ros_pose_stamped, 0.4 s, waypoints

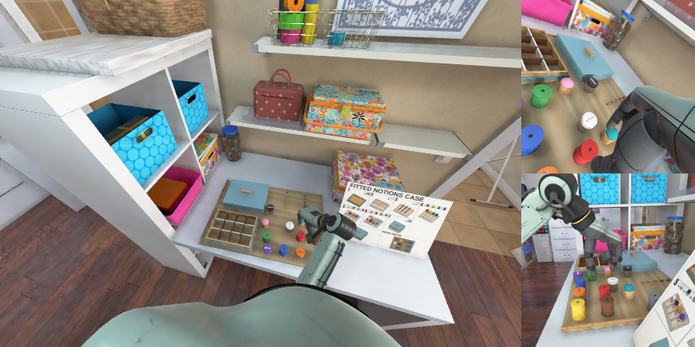R 525 78 125, -1 1 -100, 63 78 0, 33, tips 20 20 148, 19 92 150, 8 52 90, -13 49 80. Base. Head 33 46. Camera 98 44 877, 59 37 -72, 54 -84 0
pose: {position: {x: 0.5245, y: 0.0778, z: 0.1255}, orientation: {x: -0.334, y: -0.943, z: -0.002, w: 0.004}}
gripper: {position: 0.0327}
thumb: {thumb_x: 0.0195, thumb_y: 0.0203, thumb_z: 0.1484}
index: {index_x: 0.0192, index_y: 0.0919, index_z: 0.1501}
middle: {middle_x: 0.0082, middle_y: 0.0523, middle_z: 0.0895}
ring: {ring_x: -0.0134, ring_y: 0.0486, ring_z: 0.0796}
base: {forward: 0.0000, left: 0.0000, turn_left: 0.000}
head: {pan: 0.568, tilt: 0.801}

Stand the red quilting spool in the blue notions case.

pose: {position: {x: 0.5244, y: 0.0783, z: 0.0895}, orientation: {x: -0.333, y: -0.943, z: 0.001, w: -0.003}}
gripper: {position: 0.0329}
thumb: {thumb_x: 0.0195, thumb_y: 0.0200, thumb_z: 0.1491}
index: {index_x: 0.0192, index_y: 0.0913, index_z: 0.1501}
middle: {middle_x: 0.0082, middle_y: 0.0523, middle_z: 0.0896}
ring: {ring_x: -0.0134, ring_y: 0.0487, ring_z: 0.0792}
base: {forward: 0.0002, left: 0.0000, turn_left: 0.000}
